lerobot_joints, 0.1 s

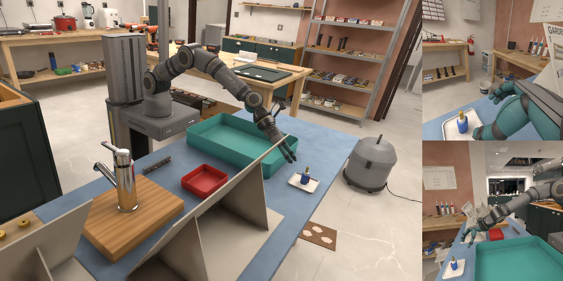R joints 5 48 5 69 -50 17 108, 736 -24 115, 53 38 -76, 57 -82 0, 54, tips 13 6 105, 20 72 106, 5 73 105. Torso joints 548. Base. Camera 972 -808 560, -52 71 -47, 79 61 6
{"j1.pos": 4.7, "j2.pos": 47.7, "j3.pos": 5.2, "j4.pos": 69.2, "j5.pos": -49.6, "j6.pos": 16.6, "j7.pos": 108.3, "grip.pos": 67, "thumb_x.pos": 12.7, "thumb_y.pos": 6.0, "thumb_z.pos": 104.6, "index_x.pos": 19.8, "index_y.pos": 72.3, "index_z.pos": 105.6, "middle_x.pos": 5.3, "middle_y.pos": 72.7, "middle_z.pos": 105.1, "t1.pos": 548.4, "forward.pos": 0.0, "left.pos": 0.0, "turn_left.pos": 0.0}

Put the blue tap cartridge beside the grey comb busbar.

{"j1.pos": 3.3, "j2.pos": 56.1, "j3.pos": 5.0, "j4.pos": 59.9, "j5.pos": -49.5, "j6.pos": 16.8, "j7.pos": 108.0, "grip.pos": 68, "thumb_x.pos": 13.0, "thumb_y.pos": 5.5, "thumb_z.pos": 104.6, "index_x.pos": 19.8, "index_y.pos": 72.5, "index_z.pos": 105.6, "middle_x.pos": 5.2, "middle_y.pos": 73.0, "middle_z.pos": 105.1, "t1.pos": 548.4, "forward.pos": 0.1, "left.pos": 0.0, "turn_left.pos": 0.0}
